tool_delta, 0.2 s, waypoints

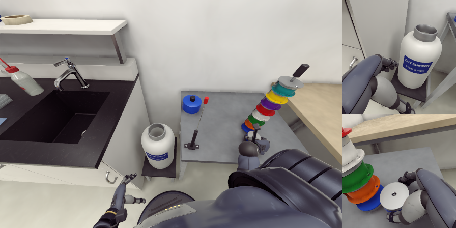R 469 582 323, 20 67 71, 96 -1 -26, 60, tips 15 9 125, 23 84 125, 6 84 125, -10 43 56, -22 42 51. L -151 625 90, 55 77 33, 52 0 -85, 96, tips 15 12 123, 21 -106 124, 4 -106 125, -13 -107 122, -28 -104 102. Base. Head -21 49. Camera 1057, 0 75 66, 100 0 0

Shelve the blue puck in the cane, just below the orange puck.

R501500499500500500485t502524497i499488499m500488498r500500500l501500500 L500500500 B500500500
